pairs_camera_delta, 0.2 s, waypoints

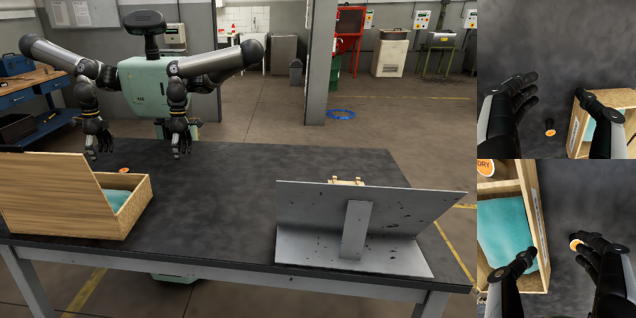R -539 -25 1179, 3 91 41, 12 -41 90, 63, tips 0 -41 145, 23 40 147, 0 40 147, -23 39 147. L -230 -26 1199, 0 95 31, -16 30 -94, 61, tips 0 40 145, 23 -37 146, 0 -39 146, -23 -37 146. Base. Camera 666, -3 -89 -46

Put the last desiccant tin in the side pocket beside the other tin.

R: position x=+51 y=+16 z=+53 rotation rx=+3.5 ry=+0.4 rz=-0.3 grip=+1 thumb thumb_x=+0 thumb_y=+0 thumb_z=+0 index index_x=+0 index_y=+0 index_z=+0 middle middle_x=+0 middle_y=+1 middle_z=+0 ring ring_x=+0 ring_y=+0 ring_z=+0 | L: position x=+30 y=+9 z=-18 rotation rx=+1.1 ry=-0.4 rz=-0.5 grip=+1 thumb thumb_x=+0 thumb_y=+0 thumb_z=-1 index index_x=+0 index_y=-1 index_z=+0 middle middle_x=+0 middle_y=+0 middle_z=+0 ring ring_x=+0 ring_y=+0 ring_z=+0 | base forward=+0 left=-1 turn_left=+0.0
